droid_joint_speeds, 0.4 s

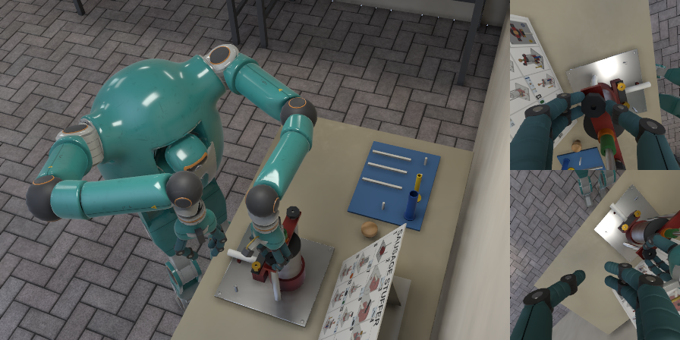R joints 126 59 -89 85 118 -96 -22, 490 -153 351, -1 0 -100, 26 96 0, 27, tips 0 -22 145, 12 22 147, -12 21 147. L joints 107 28 -70 66 -86 96 -109, 538 -6 223, 1 0 -100, -98 -17 -1, 27, tips 0 21 145, 12 -23 146, -12 -23 146. Torso joints 467. Base. Camera 1176 -390 1463, -55 32 -77, 60 79 -10

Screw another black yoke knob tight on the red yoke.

[0.00, 0.00, 0.00, 0.00, 0.00, 0.00, 0.00, 0.78, 0.000, 0.000, 0.000, 0.000, 0.000, 0.000, 0.000, 0.000, 0.000, -0.02, 0.01, 0.03, 0.02, -0.04, 0.01, -2.13, 0.79, 0.000, 0.021, 0.006, 0.000, -0.018, 0.005, 0.000, -0.020, 0.005, 0.000, 0.000, 0.000, 0.000]
